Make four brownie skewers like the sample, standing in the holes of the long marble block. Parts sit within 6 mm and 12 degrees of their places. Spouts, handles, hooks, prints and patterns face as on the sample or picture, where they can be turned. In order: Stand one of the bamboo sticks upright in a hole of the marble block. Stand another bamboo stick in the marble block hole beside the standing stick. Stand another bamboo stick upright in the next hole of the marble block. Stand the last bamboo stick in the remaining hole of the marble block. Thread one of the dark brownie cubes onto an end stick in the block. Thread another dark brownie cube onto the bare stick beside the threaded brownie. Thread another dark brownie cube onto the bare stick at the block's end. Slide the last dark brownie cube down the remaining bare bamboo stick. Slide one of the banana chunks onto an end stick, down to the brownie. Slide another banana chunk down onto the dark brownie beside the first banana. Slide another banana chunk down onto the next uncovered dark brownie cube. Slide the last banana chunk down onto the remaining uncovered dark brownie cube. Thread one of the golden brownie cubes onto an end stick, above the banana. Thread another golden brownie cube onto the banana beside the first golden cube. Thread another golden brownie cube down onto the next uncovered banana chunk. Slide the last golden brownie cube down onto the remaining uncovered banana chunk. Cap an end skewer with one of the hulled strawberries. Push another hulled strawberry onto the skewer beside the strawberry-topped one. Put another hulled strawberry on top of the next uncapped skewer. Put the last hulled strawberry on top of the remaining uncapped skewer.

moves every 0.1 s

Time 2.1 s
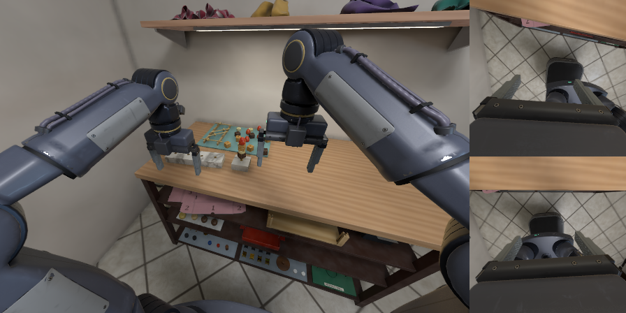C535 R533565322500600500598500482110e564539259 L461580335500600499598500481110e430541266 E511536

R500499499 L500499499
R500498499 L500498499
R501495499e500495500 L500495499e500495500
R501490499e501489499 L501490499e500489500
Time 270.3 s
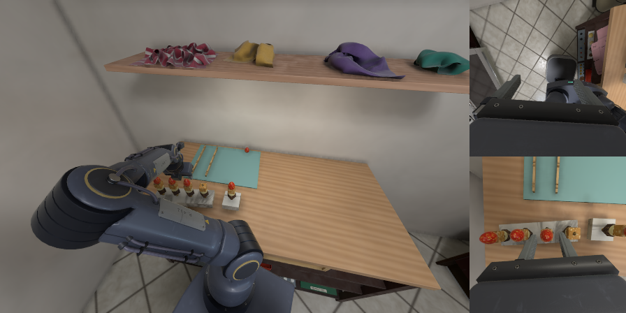C542 R445645366502594535600500496045e450553277 L386577215501600500544500590110e445538167 E436543

R531494534502500500500
R535506541502500500500e507496542
R534513541502500500500
R533514540503500500500
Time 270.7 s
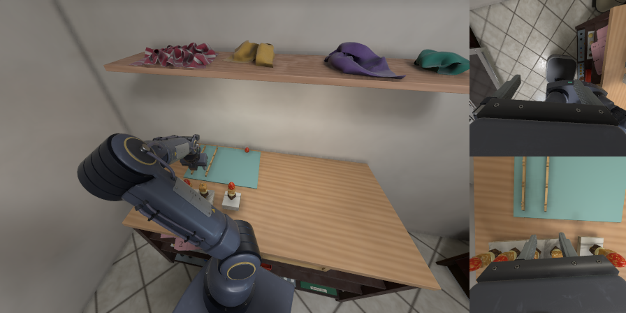C542 R459649383502593537600500496045e454551294 L386577215501600500544500590110e445538167 E436543

R533514540
R534514540502501500500
R535514541503501500500
R533513539e515511542
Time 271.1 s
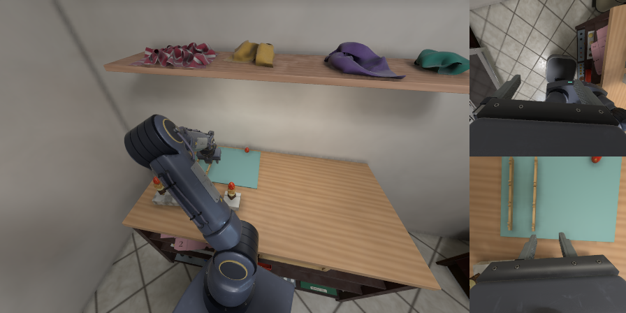C542 R473655401502592540600500495045e461553314 L386577215501600500544500590110e445538167 E436543

R534514540502500500500e516515542
R534514540502500500500e517517540
R534514540503500500500
R533513539503500500500
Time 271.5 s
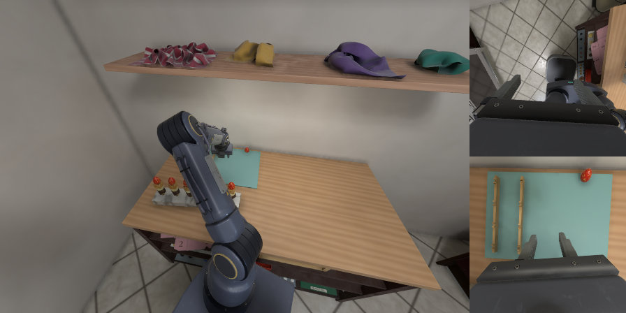C542 R486660416502591542600500495045e468560331 L386577214501600500544500590110e445538167 E436543

R534514540
R533514539502500500500
R533514539503501500500
R532513539e518532530
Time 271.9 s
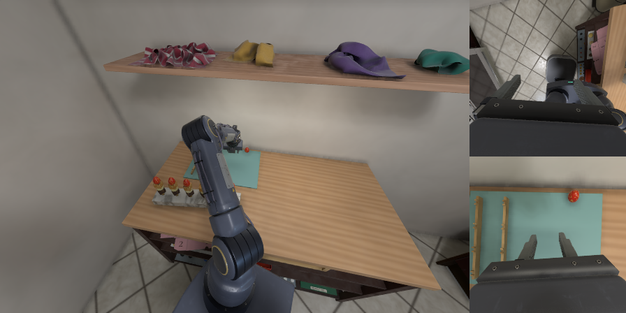C542 R500667434503589545600500494045e476571346 L386577214501600500544500590110e445538167 E436543

R533514540503500500500e519536530
R533514540504500500500e522538528
R533514539
R533515540502500500500
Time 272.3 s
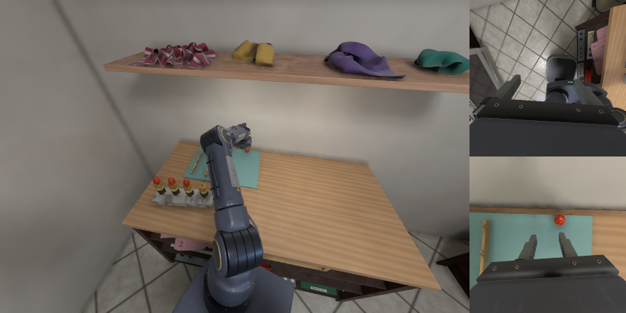C542 R514673451503588548600500494045e486587358 L386577214501600500544500590110e445538167 E436543

R529516536502500500500
R523514528
R515509518
R507503508
